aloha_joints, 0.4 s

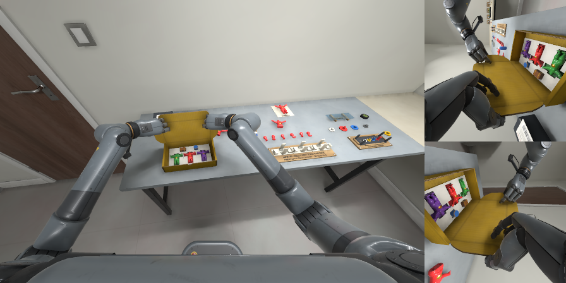R joints 22 19 -29 107 41 -49 -69, 633 5 177, 77 15 -62, -8 99 14, 24, tips 16 16 123, 26 69 124, 6 44 73, -13 40 65. L joints 2 38 -4 120 60 -49 -77, 601 239 179, 78 3 -62, -14 98 -13, 25, tips 15 -16 123, 26 -71 124, 6 -44 74, -13 -40 66. Torso joints 675. Base. Head 0 50. Camera 127 0 646, 64 0 -77, 0 -100 0
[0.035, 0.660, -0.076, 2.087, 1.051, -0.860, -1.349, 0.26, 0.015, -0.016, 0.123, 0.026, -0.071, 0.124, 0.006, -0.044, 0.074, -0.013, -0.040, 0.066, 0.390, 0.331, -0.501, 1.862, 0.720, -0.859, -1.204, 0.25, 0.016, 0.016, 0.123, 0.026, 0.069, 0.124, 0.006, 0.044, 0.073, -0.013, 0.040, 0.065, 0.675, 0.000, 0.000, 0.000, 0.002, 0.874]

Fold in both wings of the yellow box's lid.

[-0.008, 0.431, -0.182, 2.159, 0.435, -0.887, -0.970, 0.21, 0.016, -0.020, 0.124, 0.025, -0.071, 0.125, 0.006, -0.044, 0.070, -0.013, -0.040, 0.061, 0.305, 0.153, -0.571, 1.865, 0.174, -0.875, -0.848, 0.25, 0.017, 0.018, 0.124, 0.026, 0.075, 0.125, 0.006, 0.044, 0.075, -0.013, 0.040, 0.067, 0.675, 0.000, 0.000, 0.000, 0.002, 0.874]
